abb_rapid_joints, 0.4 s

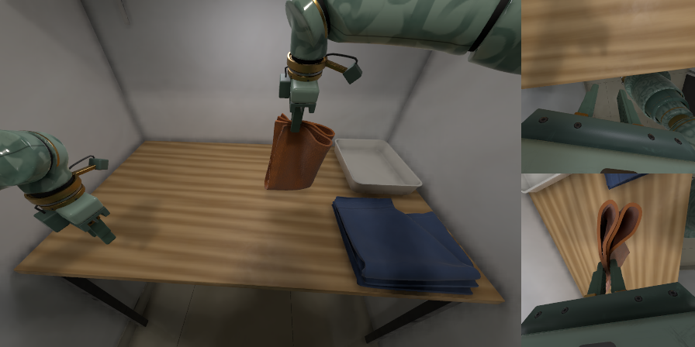R joints 131 15 -109 72 -101 99 -63, 604 -84 1108, 25 -1 -97, -97 7 -25, 9. L joints 96 76 -84 121 126 -111 57, 414 352 939, 0 -1 -100, -41 -91 1, 35. Torso joints 266. Base. Head 0 40. Camera 182 0 1310, 76 0 -65, 0 -100 0
T_ROB_R: MoveAbsJ [131.2,14.9,-108.6,72.2,-101.1,98.8,-63.0], vmax, fine, tool0;
T_ROB_R: g_MoveTo 9.3;
T_ROB_L: MoveAbsJ [95.8,76.1,-84.1,121.3,126.1,-111.2,57.3], vmax, fine, tool0;
T_ROB_L: g_MoveTo 34.8;
Set_torso [266.5];
Set_base [0.0,0.0,0.0];
Set_head [0.0,40.2];

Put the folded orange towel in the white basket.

T_ROB_R: MoveAbsJ [133.7,22.1,-108.8,83.2,-102.3,98.8,-55.8], vmax, fine, tool0;
T_ROB_R: g_MoveTo 4.8;
T_ROB_L: MoveAbsJ [95.9,76.1,-84.1,121.3,126.1,-111.3,57.5], vmax, fine, tool0;
Set_base [18.5,-6.2,3.2];
Set_head [-0.2,40.2];
